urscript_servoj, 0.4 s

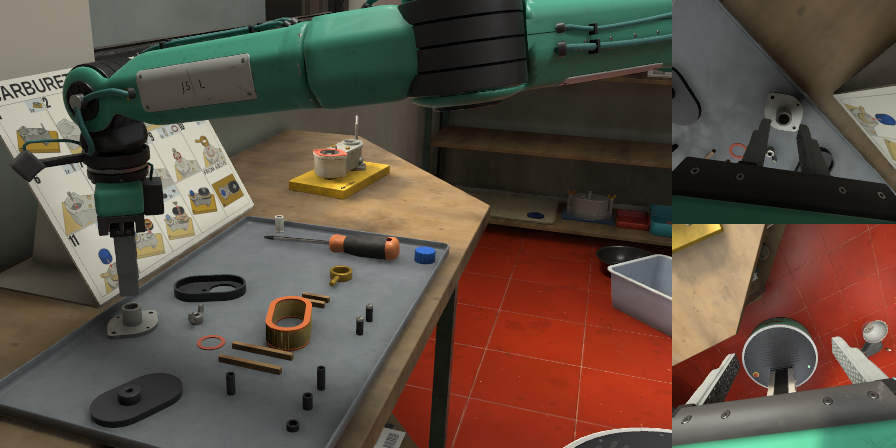R joints 101 37 -86 115 -77 96 -101, 487 -116 259, 0 0 -100, 0 -100 0, 110. L joints 85 72 -97 60 94 -79 40, 568 723 66, 0 0 -100, 79 -61 0, 32. Torso joints 579. Base. Camera -62 1171 404, 56 -75 -34, -80 -60 1
servoj([1.7668, 0.6466, -1.4951, 2.0092, -1.3471, 1.6781, -1.7601]) # right
rq_move(0) # right
servoj([1.4863, 1.2527, -1.6893, 1.0426, 1.6468, -1.3832, 0.7007]) # left
rq_move(181) # left
set_torso([0.579])
set_base([0.000, 0.000, 0.0000])

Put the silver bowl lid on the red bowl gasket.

servoj([1.4352, 1.2372, -1.6873, 1.0193, 1.6608, -1.3369, 0.6900]) # left
